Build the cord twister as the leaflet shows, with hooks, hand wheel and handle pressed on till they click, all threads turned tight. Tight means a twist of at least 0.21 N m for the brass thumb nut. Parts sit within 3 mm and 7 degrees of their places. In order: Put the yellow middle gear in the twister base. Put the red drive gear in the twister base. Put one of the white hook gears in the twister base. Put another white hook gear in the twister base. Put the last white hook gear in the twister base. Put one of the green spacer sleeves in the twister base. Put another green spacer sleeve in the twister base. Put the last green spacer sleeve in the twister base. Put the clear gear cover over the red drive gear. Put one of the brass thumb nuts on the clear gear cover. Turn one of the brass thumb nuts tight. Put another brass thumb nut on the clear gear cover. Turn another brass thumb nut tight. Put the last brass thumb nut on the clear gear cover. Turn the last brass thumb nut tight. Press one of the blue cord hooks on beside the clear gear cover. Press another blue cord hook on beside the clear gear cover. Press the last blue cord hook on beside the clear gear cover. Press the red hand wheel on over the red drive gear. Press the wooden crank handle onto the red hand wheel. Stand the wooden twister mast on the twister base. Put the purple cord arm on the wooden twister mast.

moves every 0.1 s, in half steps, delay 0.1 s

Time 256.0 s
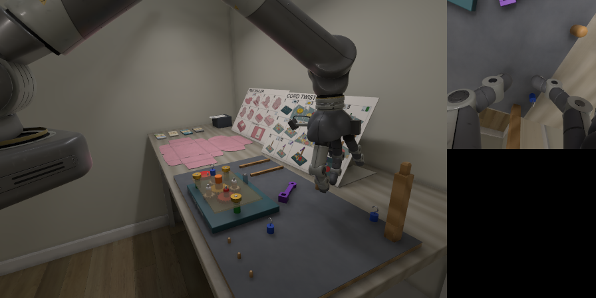C519 R563569376503600494575501567027t500474676i530625657m500524678r470625656e476444378

R583518457499516496500
R571516465499514496500r500499501
R551512475499510496500
R533506484499506498500
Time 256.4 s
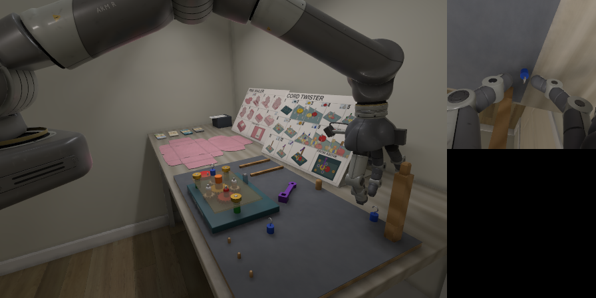C519 R580573367504600493582501557027t500474676i530625657m500524678r470625657e487461373

R517500493
hold
hold
hold
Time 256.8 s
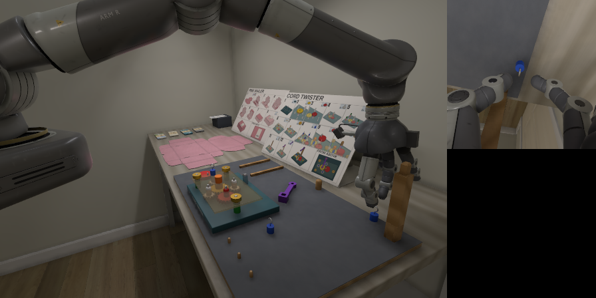C519 R583573365504600493583501556027t500474676i530625657m500524678r470624657e489466371

hold
R500512500
R498524499499502498500
R497538497
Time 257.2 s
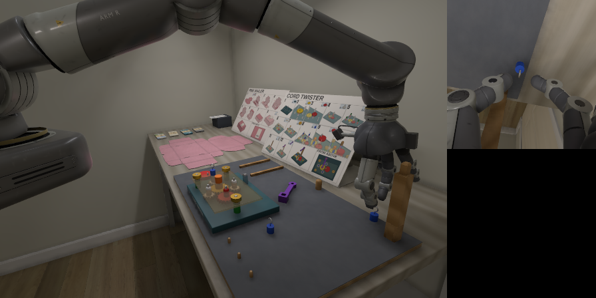C519 R583575365504600493583501556027t500474676i530625657m500524678r470624657e490466371

R498544499t500504500m500496500
R499540498t500505500m500495500
R500528500t500505500m500495500
R500514500t500505500m500495500
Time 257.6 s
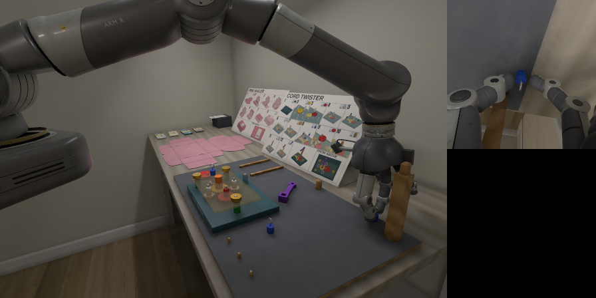C519 R583583365505600492583500555020t500478676i530625657m500521678r470624657e491470371

Rt500505500m500495500
Rt500501499m500498499
Rt500503498i500497503m500494497r500497502
Rt500506498i500493506m500489496r500493506
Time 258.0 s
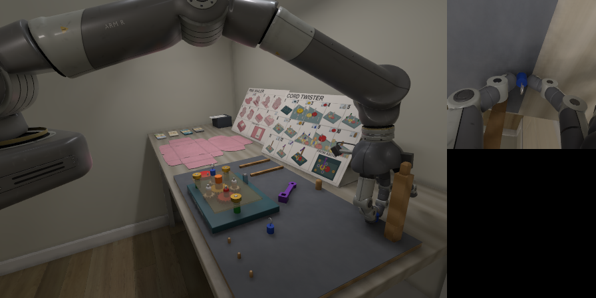C519 R583584365505600492583500555014t500480676i530625657m500518678r470624657e491471371

R500494500t500507498i500493506m500489496r500492506
R498484501i500492506r500492506
R492474502502498499500t500507498i500492506r500492506e490476509
R481468508i500492506r500492505e484462515
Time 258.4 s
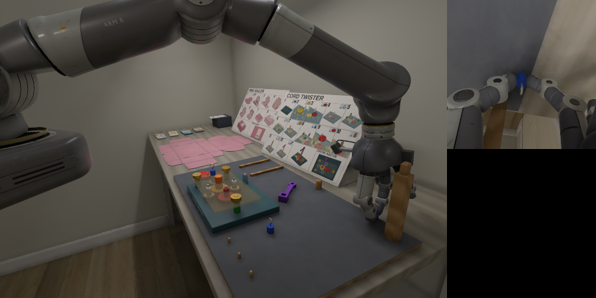C519 R583582365505600493583500555012t500481675i530616664m500516677r470615664e491470371

R461466518500498500500i500492505r500492505e475444522
R440468530498498501500i500492505r500492505e462428528
R421476538498496501500i500492505r500492505e455422532
R410482543i500492505r500492505e449424534
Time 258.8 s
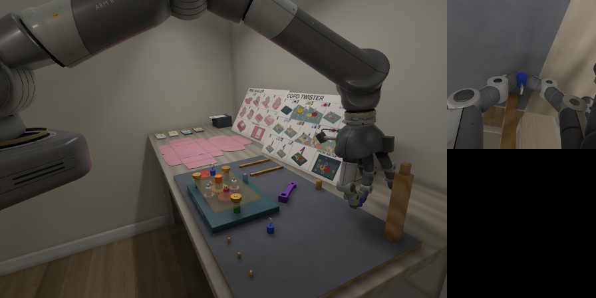C519 R573575370506600493582499557012t500481675i530606671m500516677r470606671e485458375

R407486544501496502500r500491504e446430530
R407486544501494502500e446438530
R407486544e444442529
R407486544499496502500
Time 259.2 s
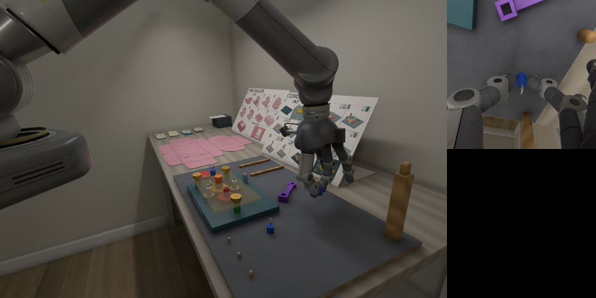C519 R552572379506600494580499560012t500481675i530600675m500516677r470596675e473442382

R407486544499494502500
R408484543
R407486544501496502500
R407486544501496502500
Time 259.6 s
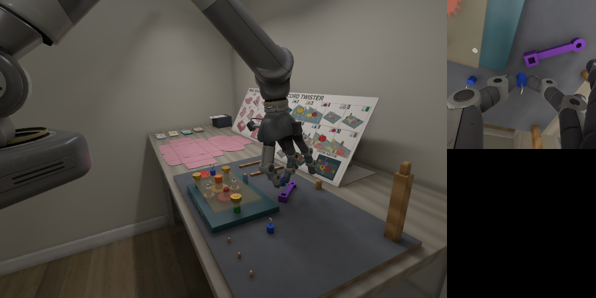C519 R531569389506600493578499562012t500481675i530600675m500516677r470595675e460430387

R408486543499496502500
R410486543499496502500
R421488538500496500500
R434490532500496500500
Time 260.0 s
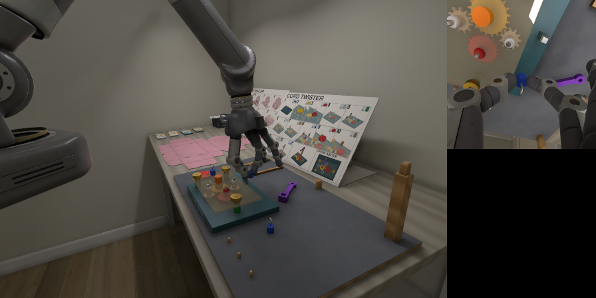C519 R511566398506600494576499565012t500481675i530600675m500516677r470595675e446421389

R452492522
R471496515
R488498508
R496500501
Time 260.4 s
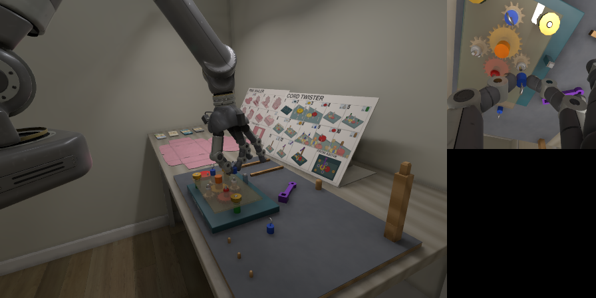C519 R502564402507600494575499566012t500481675i530600675m500516677r470595675e439418390

R500500500501498502500
hold
hold
R498508501
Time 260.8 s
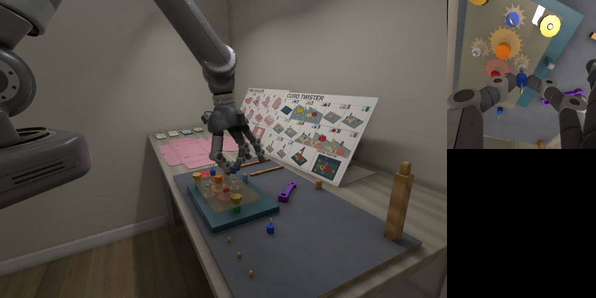C519 R502564402506600494574500567012t500481675i530600675m500516677r470595675e439417390

R499516502499500498500
R499516502
R498514501
R500512500
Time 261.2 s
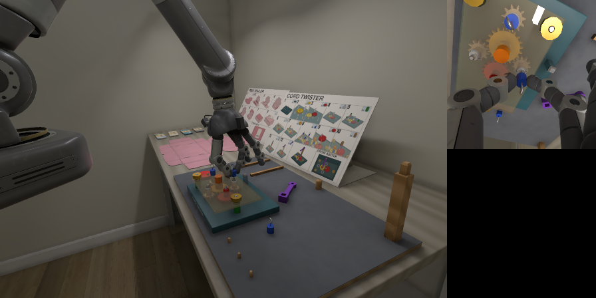C519 R501567403507600493574499567012t500481675i530600675m500516677r470595675e440419391

R500510500
R500510500
R500510500
R500506500
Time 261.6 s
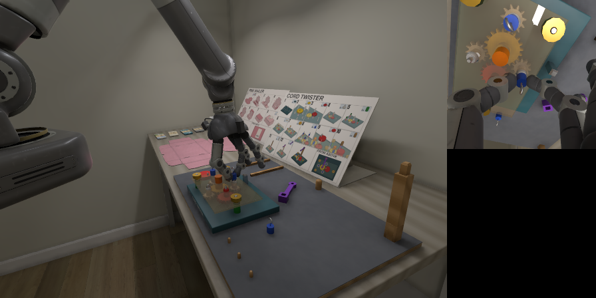C519 R501570402507600493574499567012t500481675i530600675m500516677r470595675e441420392

hold
hold
Rt500511496i500501499m500485495r500502500
Rt500522490i500503498m500469484r500506498
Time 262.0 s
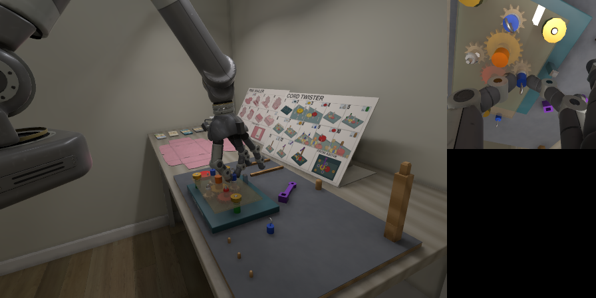C519 R501570403507600494574499567012t500481675i530600675m500516677r470595675e442420393

Rt500533481m500452469r500505498
Rt500535479i500499500m500449464r500500499
Ri500497501m500448464r500497501
R500502500i500496502r500496502
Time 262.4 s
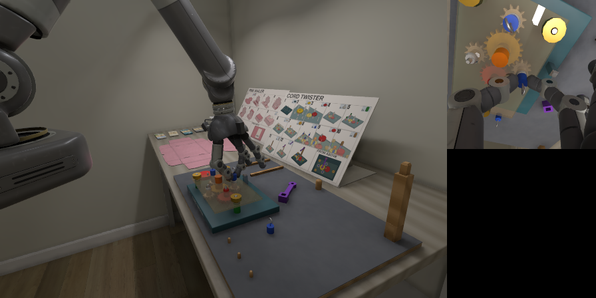C519 R501570403507600494574499567009t500484674i530600674m500517677r470599674e442420393

R500504500t500533481i500496502
R500506500i500496502r500498501
R500508500
R500510500
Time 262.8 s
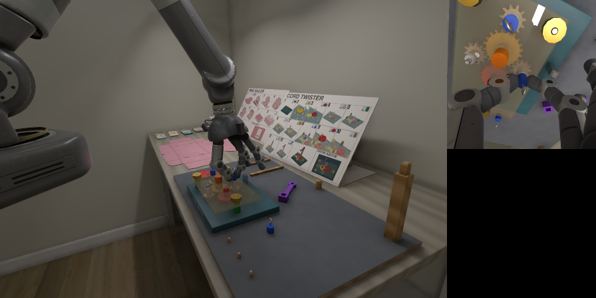C519 R501571403507600494574499567009t500484674i530596676m500517677r470596676e442421393

R500514500
R500516500
R498518501
R498520501
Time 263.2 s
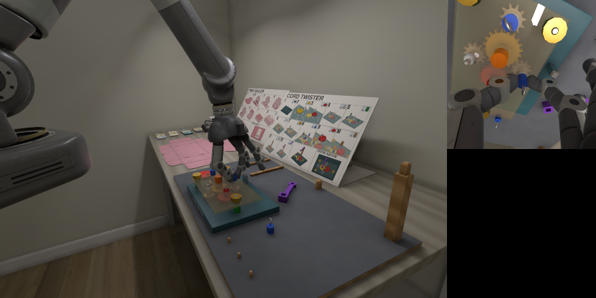C519 R501571402507600494575499567009t500484674i530595676m500516677r470595676e442421393

R500522500
R500526500
R500528500498500501500
R498530501
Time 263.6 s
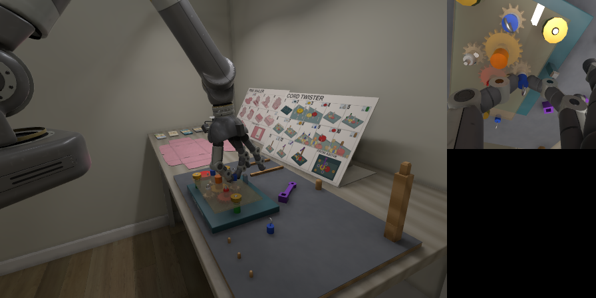C519 R501571402508600494575498567008t500485673i530595676m500517677r470595676e443421393

hold
R500528500
hold
hold
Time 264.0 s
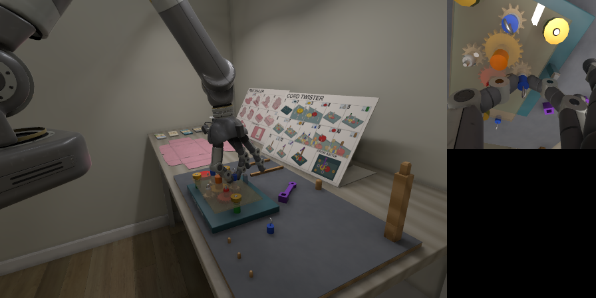C519 R501572402508600494575498566008t500485673i530595676m500517677r470595676e443422393

R500518500
R500512500
R500508500
R500502500t500525488m500458476r500499500
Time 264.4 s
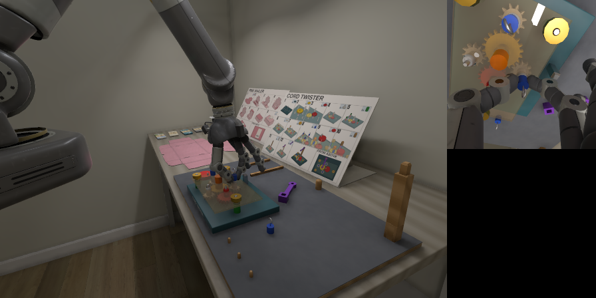C519 R501572402507600494575499566008t500485673i530595676m500517677r470595676e443421393

Rt500509496m500484494r500499500
R501502502t500499500m500500499r500501500
Rt500498500m500502500r500501500
Rt500498500m500502500
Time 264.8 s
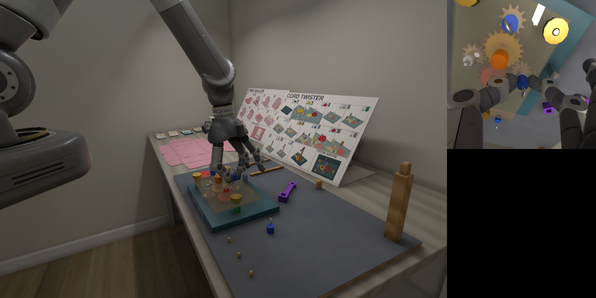C519 R501572403507600493575499567012t500483674i530595676m500518678r470595676e442421393

R500502500t500497500m500503500
Rm500503500
Rt500498499m500503500
Rt500498499m500503500
hold
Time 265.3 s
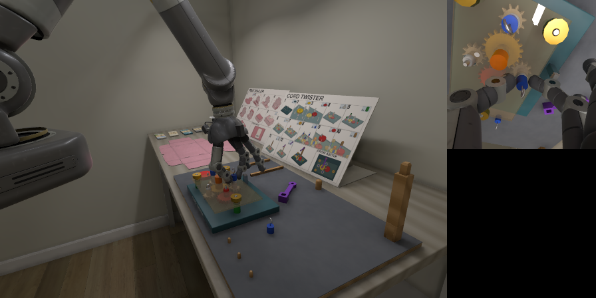C519 R501572403507600493575499567018t500480673i530595676m500521677r470596676e442421394

R500500500t500500501
R502494499503500503500t500501501
R502486499506500505500t500501500
R503482497506500507500t500498501i500514492m500501501r500514492
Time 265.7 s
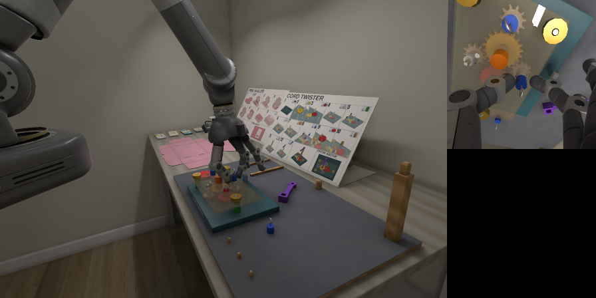C519 R501571403506600495575499567020t500479674i530595676m500523677r470596676e443421393

R501480498506500507500t500496502i500519489r500517491
R502482499506500507500i500523485r500517490
R502484499506500507500t500496501i500517488r500515489
R504490499i500511492r500512490
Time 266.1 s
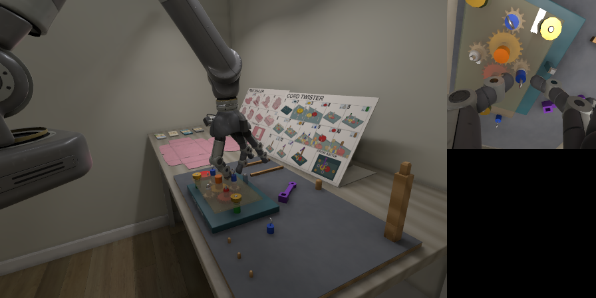C519 R502567402501600499574500567024t500476675i530615664m500524678r470613666e444419387

Ri500506495r500510492
hold
Rt500503500i500501499m500496500
Rt500504500m500495500
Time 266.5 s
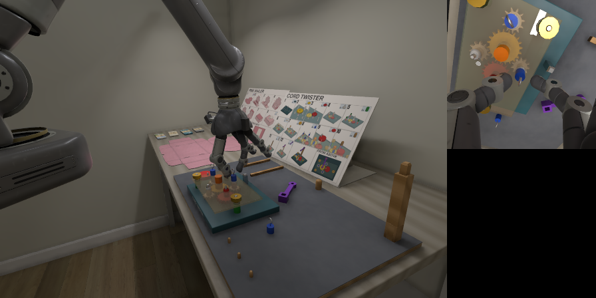C519 R502566402500600500575500567026t500474675i530621660m500523678r470625657e444418386

Rm500495500
Rt500504500m500495500
Rt500504500i500502498m500495500
Rt500504500m500495500
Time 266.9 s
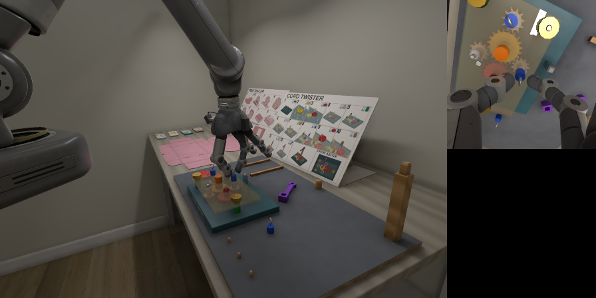C519 R502566402500600500575500567016t500478675i530623659m500517678r470625657e444418386

Rt500504500m500495500
Rt500504500m500495500
Rt500504500m500495500
Rt500504501m500495500
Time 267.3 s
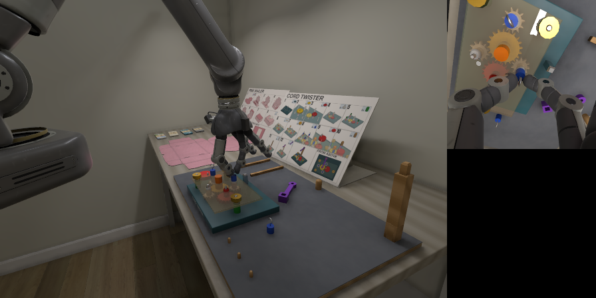C519 R502566402500600500575500567005t500483675i530622659m500512678r470625657e444418386

Rt500504501m500496500
Rt500504500
Rt500506497i500502498m500489495r500499501
Rt500520489i500499501m500468481r500494505
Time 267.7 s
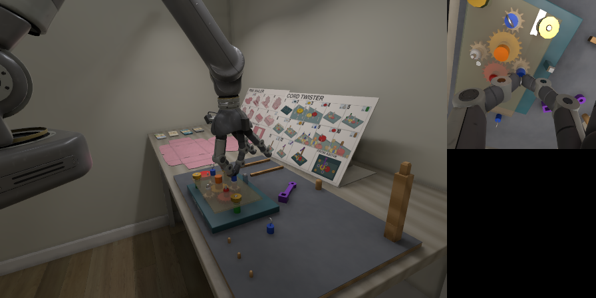C519 R502566402500600500575500567000t500486676i530622659m500509679r470625657e444418386

Rt500531480i500495504m500452463r500493506
Rt500534478i500492506m500450460r500492506
Ri500491507r500492506
R498500499i500492506r500492506
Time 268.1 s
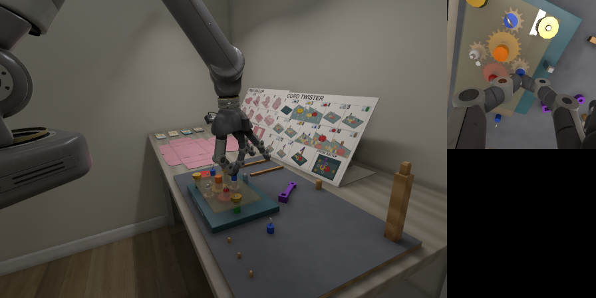C519 R502566402500600500575500567000t500489674i530615665m500506677r470617663e444418386

R498502499i500492505m500451462r500492505
R498506499i500495503r500492505
R498510499i500496503r500492505
R498512499i500494503r500492505
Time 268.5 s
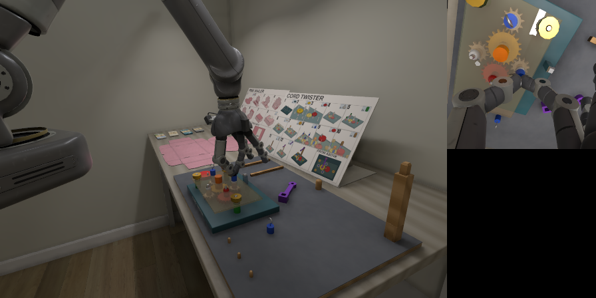C519 R502567402501600500575499567000t500489674i530607670m500506677r470607670e445418386

R498516499t500532480i500496503r500492505
R498522499i500501499r500493503
R498526499
R497530497
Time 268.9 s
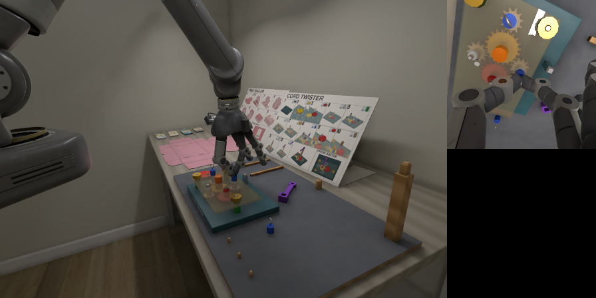C519 R502567403501600501575499567000t500489674i530603674m500506676r470598675e445419386

R497532497r500498501
R497534497
hold
hold
